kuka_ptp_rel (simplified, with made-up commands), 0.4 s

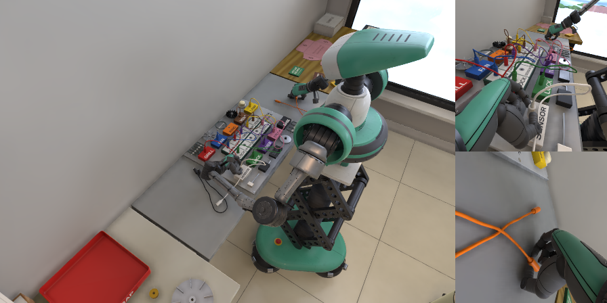R joints 34 96 -81 112 -13 -20 68, 363 -473 819, 20 -40 -90, 90 43 1, 9, tips 18 30 106, 18 64 107, 7 44 74, -10 40 66, -22 39 59. L joints 8 53 -21 94 109 -78 -37, 323 208 867, -56 -42 -72, -56 83 -4, 3, tips 20 -34 106, 18 -58 107, 6 -45 63, -10 -43 55, -22 -42 51. Torso joints 323. Base. Camera -98 951 1942, 37 -55 -75, -83 -56 0

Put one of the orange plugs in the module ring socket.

R: PTP_REL {A1 0.00, A2 0.08, A3 -0.12, A4 0.11, A5 -0.28, A6 -0.06, A7 0.27}
R: GRIP(6.9)
R: SET_thumb({thumb_x -0.6, thumb_y -1.0, thumb_z 0.0})
R: SET_index({index_x -0.3, index_y 0.0, index_z 0.7})
L: PTP_REL {A1 -0.54, A2 0.20, A3 0.09, A4 0.67, A5 -1.04, A6 1.16, A7 -0.64}
L: GRIP(0.0)
